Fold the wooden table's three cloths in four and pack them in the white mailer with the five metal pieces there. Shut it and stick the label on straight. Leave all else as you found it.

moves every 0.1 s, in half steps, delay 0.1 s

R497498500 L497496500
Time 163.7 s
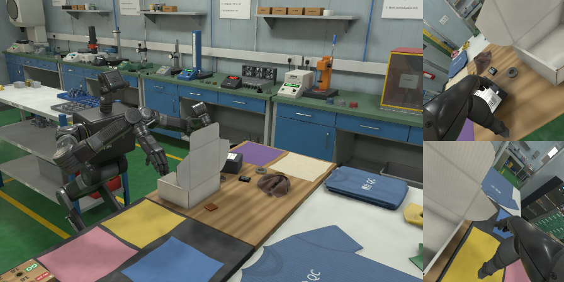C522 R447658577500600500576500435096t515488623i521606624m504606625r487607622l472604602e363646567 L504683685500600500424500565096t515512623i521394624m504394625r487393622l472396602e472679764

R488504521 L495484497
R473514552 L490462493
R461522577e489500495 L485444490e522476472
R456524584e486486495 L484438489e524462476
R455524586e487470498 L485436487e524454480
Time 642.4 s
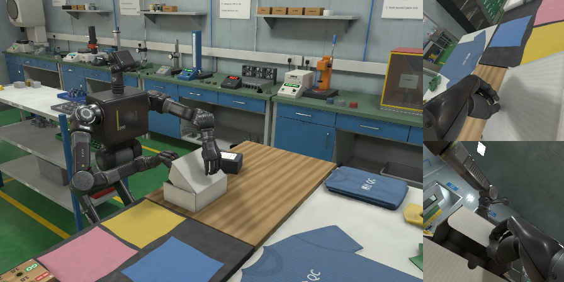C522 R465676621581530450524405483018t516533623i521563624m504569625r487565621l472567609e359689598 L499676603497599510474489596004t515463625i521444626m504444625r488443622l472442609e489644698

R500498500504500505500t500497500i500502500m500499500e505494496
Rt500496500i500502500
R500500500504500505500t499494502i500504501m500500501
R500500500504500505500 L499500502
R500500500504500505500
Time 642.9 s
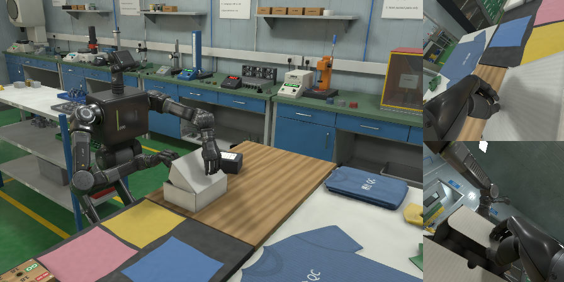C522 R465676621580533450527406481025t515528623i521567625m504569625r487569621l472572609e360688597 L499676604497599510474489596004t515463625i521444626m504444625r488443622l472442609e489644698

Rt500499500
R500500500504500505500
hold
R500498500504500505500
R500500500504500505500
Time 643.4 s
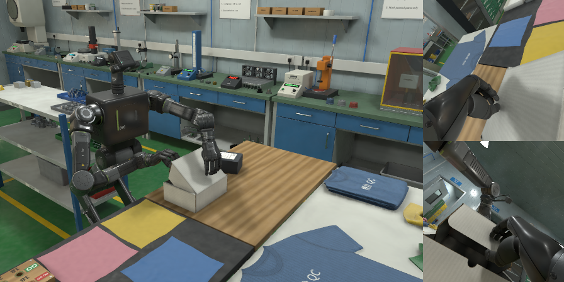C522 R465676621579537451531407478030t515525624i521570626m504570626r487569621l472572609e360688597 L499676604497599510474489596004t515463625i521444626m504444625r488443622l472442609e489644698

R500500500504500505500
R500500500504500505500
hold
R502500501505500503500
R502500501504500505500
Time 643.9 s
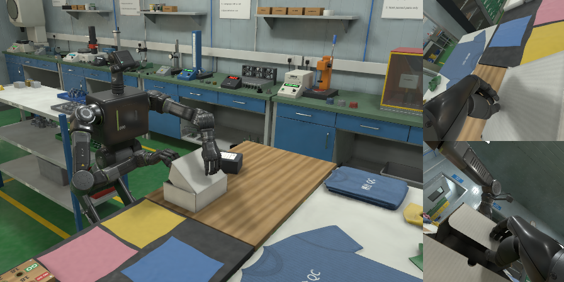C522 R464677621578541452534409476030t515525624i521570626m504570625r487569621l472572609e360688597 L499676604497599510474489596004t515463625i521444626m504444625r488443622l472442609e489644698

R500500500504500505500
R500498500502500504500m500499500
R500500500504500505500 L498498503
hold
R500500500504500505500
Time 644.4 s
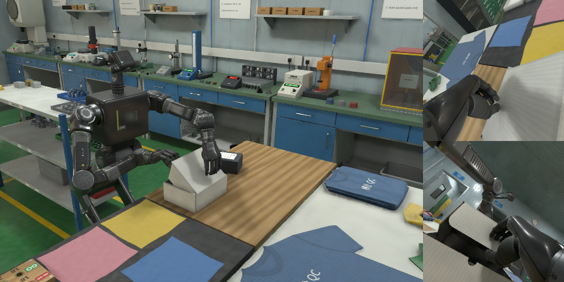C522 R464677621576545453537411473030t515525624i521570626m504569625r487569621l472572609e360688597 L499676604497599510474489596004t515463625i521444626m504444625r488443622l472442609e489644698

hold
R502498501503500502500
hold
hold
hold
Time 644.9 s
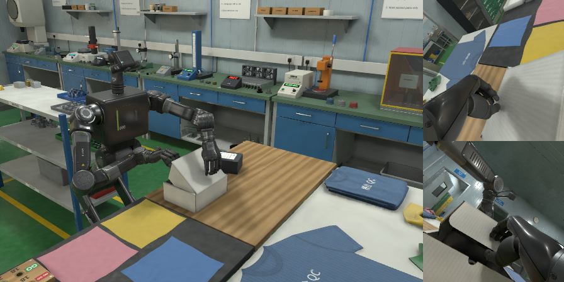C522 R465677621575548454539412471029t515525624i521570626m504569625r487569621l472572609e361688597 L499676604497599510474489596004t515463625i521444626m504444625r488443622l472442609e489644698

hold
R500500500500500503500
R500500500502500504500
R500500500502500504500m499501500
R500500500504500505500
Ri500499500
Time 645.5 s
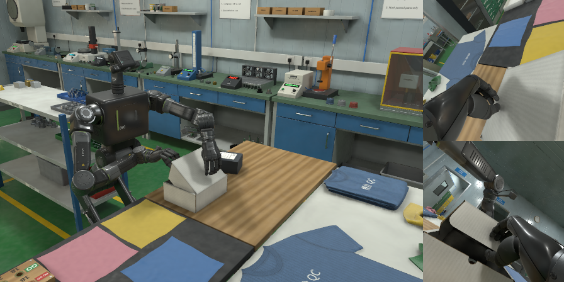C522 R464677621574550455540414470029t515525624i521570626m504569625r487569621l472572609e361688597 L499676604497599510474489596004t515463625i521444626m504444625r488443622l472442609e489644698

R500498500504500505500
R502500501m501501501
R502500501504500505500
R502500501504500505500
R500500500504500505500 L499500502
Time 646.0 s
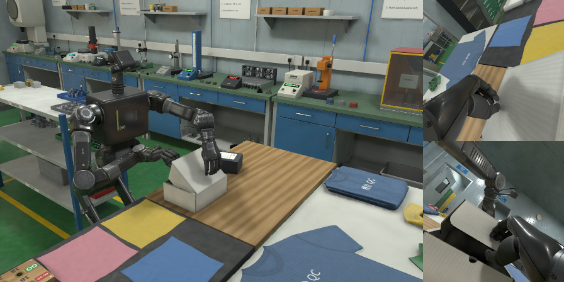C522 R464677621572554456544416468029t515525624i521569626m504569625r487569621l472572609e362688597 L499676604497599510474489596004t515463625i521444626m504444625r488443622l472442609e489644698

R500500500502500504500e506492495
R500500500502500504500
R503498500504500505500 L498498503t500499500
R502500501
R502500501504500505500i500501500m500501500
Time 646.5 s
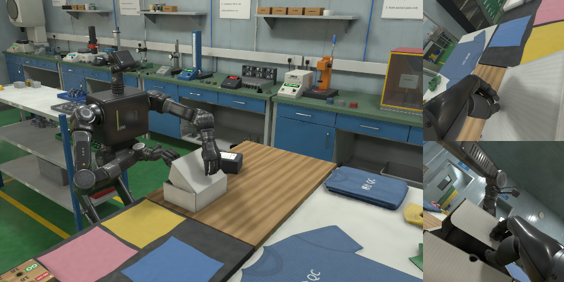C522 R465678621570558458546418466029t515525624i521569626m504569625r487569621l472572609e363687596 L499676604497599510474489596003t515462625i521444626m504444625r488443622l472442609e489644698

Lt500500499
R500500500504500505500
hold
R500500500504500505500 Lt500501500
hold
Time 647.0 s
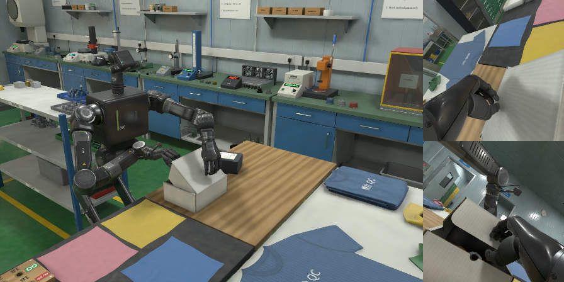C522 R464678621568561459549421464030t515525624i521569625m504570625r487569621l472572609e363686596 L499676604497599510474489596003t515462624i521444626m504444625r488443622l472442609e490644698

R501500498504500505500
R501500498504500505500
R503500500504500505500 L497500500
R502500501502500504500
R502500501502500504500i499500500
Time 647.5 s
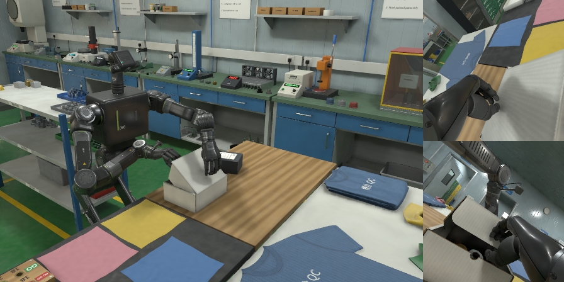C522 R465678621566564461552424461030t515525624i521569625m504570625r487569621l472572609e364686596 L499677604497599510474489596003t515462624i521444626m504444625r488443622l472442609e490644698

R500500500504500505500m499500501
Lt501500501
R500500500505500503500
R500500500504500505500
Ri501500500
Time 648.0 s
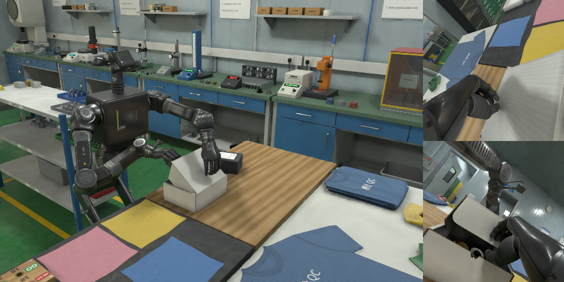C522 R465679621564567463554426459029t515525624i520569625m503568625r487569621l472572609e365686596 L499677604497599510474489596002t514462624i521444626m504444625r488443622l472442609e489644698

R502500501 L499500502
R502500501502500501500m500502501 Lt502501500
hold
Rm501503501 Lt502502500
Rm501503500
R499500502 L498500503
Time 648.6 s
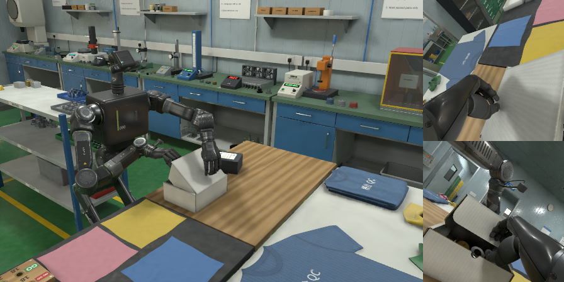C522 R465679621562569463555428459029t515525624i521569625m504568626r487569621l472572609e365686596 L499677604497599510474489596003t515462624i521444626m504444625r488443622l472442609e489645698

R495502504 L495502504
R493504507500500497500 L493504507
R493506507 L493506507t502502501
R494508505 L493506507
R495508504 L494506505
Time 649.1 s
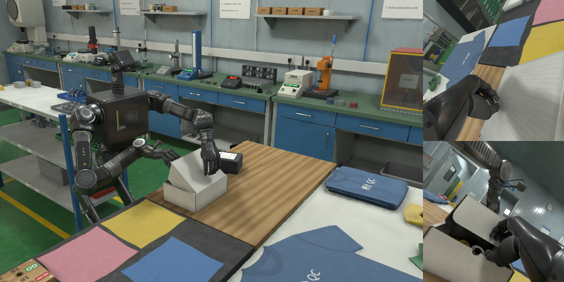C522 R464680621563568463554427458029t515525624i521569625m504569625r487569621l472572609e364687597 L498677605498599510474490596002t514461624i521444626m504444625r488443622l472442609e490645699

R495510504 L494508505t503504501
R495510504m500503501 L495508504
R496508502 L495508504
R498508503 L495508504t503504502
R499508502 L495508504t503504502
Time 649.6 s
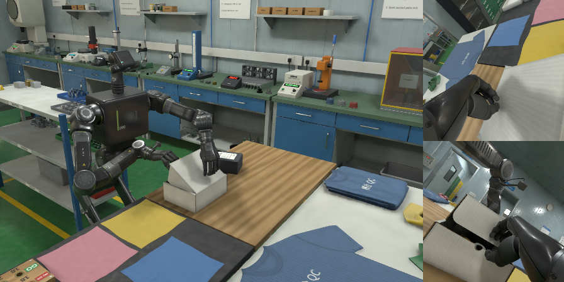C522 R462683622563568463554427459029t515525624i521569625m504569625r487569621l472572609e363688597 L497678605498599510474490596002t514461624i521444626m504444625r488443622l472442609e490646699

R499510502m500503502e495498497 L495508504t503505502
R497508500 L495508504
R497510500 L495510504t504506501
R496510502 L494510505
R498510503m499503500 L494510505
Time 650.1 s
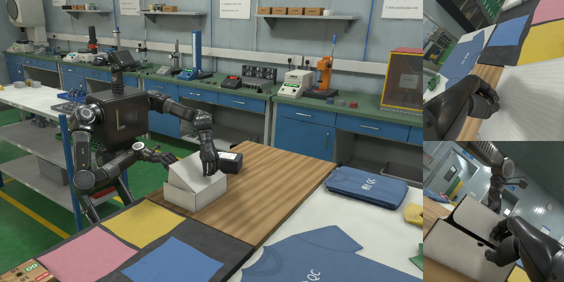C522 R462685623563568463554427459029t515525624i521569625m504569626r487569621l472572609e361688598 L497679605498599510474490596002t514461624i521444626m504444625r488443622l472442609e490646700

R498508503 L494510505t504506502
R498508503 L494510505
R497506500 L494510505t504507502
hold
Lt504508502
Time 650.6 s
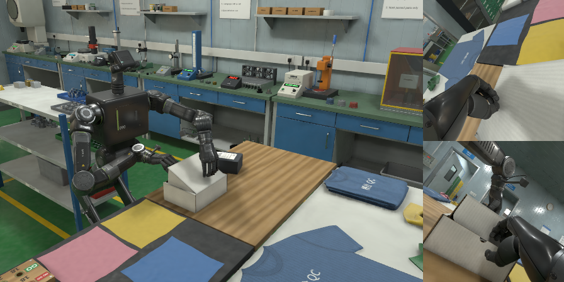C522 R461688623563568463554427459029t515525624i521569625m504569625r487569621l472572609e360689598 L496680606498599510474490596001t515460624i521444626m504444625r488443622l472442609e490647700

Lt505509502
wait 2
Rm500504501 L493510503t505510503
R500496500 L493514503
L491516503
R499496502m501505501 L491516503t505510503
Rm501506501 L491516506
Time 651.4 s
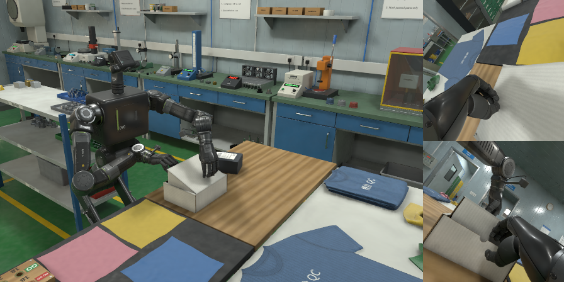C522 R461688623563568463554427458028t515525624i521569625m504568625r487569621l472572609e360689598 L496680606498599510474490596002t514461624i521444626m504444625r488443622l472442609e490648701

R497496500 L491514506
R497496500m500507501 L490512508t506510502
R496496502 L490512508t506511502
R494496505 L487512508
R490494508m499507501 L487512508t507513503
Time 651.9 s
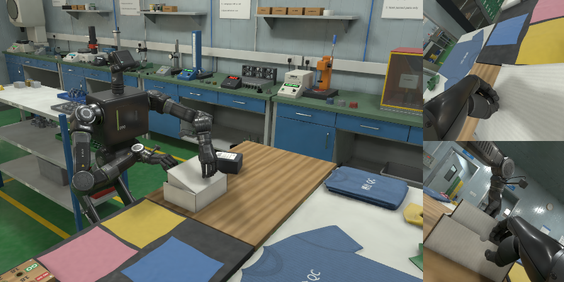C522 R460688624563568463554427458029t515525624i521569625m505568625r487569621l472572609e360689599 L495681606498600510474490596001t514460624i521444626m504444625r488443622l472442609e490648701

R486492510m499507501 L487510508t507513503
R483492510 L490508508
R479490510m500502500 L491504509
R473486511m500496500e490496493 L491502509t501504501
R469482510m500495500 L491502509t500502500
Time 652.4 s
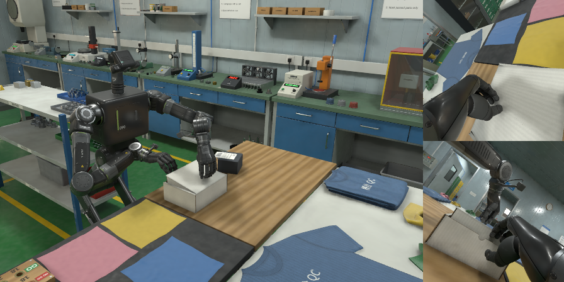C522 R457686626563568463554427459032t515525624i521569625m504575626r487569621l472572609e358690599 L493682607497599510475490596009t519468626i521444626m504444625r488443622l472442609e491649702

R468482507m500495500 L491502509t500501500
R479488505 Lt499500500
R491494503 Lt499500500
Lt499499500
Lt498499500
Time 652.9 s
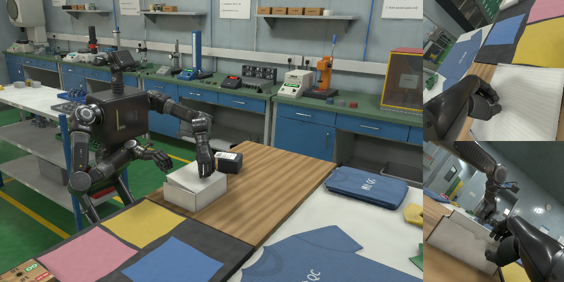C522 R452684627563568463554427459029t515525624i521569625m504569626r487569621l472572609e356690598 L492682608497599510474489596007t517466625i521444626m504444625r488443622l472442609e491650703

Lt498498500
L499502502t498498500
R497498500500498500500 L498502503t498497499
R496490495500496503500 L494504505498500499500t498496499
R492480490500492507500 L489504512t498496499
R491468481501486513500 L481502516496500499500t498497499
R488464475501482516500 L476502520t499498499
R486462468503482517500 L475502522496500499500
